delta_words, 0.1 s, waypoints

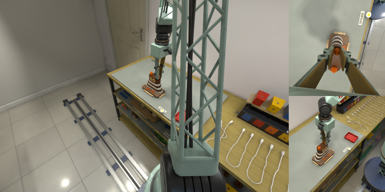R 108 541 809, 0 100 0, -73 0 -69, 23. Camera 727, 0 68 73, 100 0 0

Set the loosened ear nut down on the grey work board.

R down 1 ccw 37 close 5
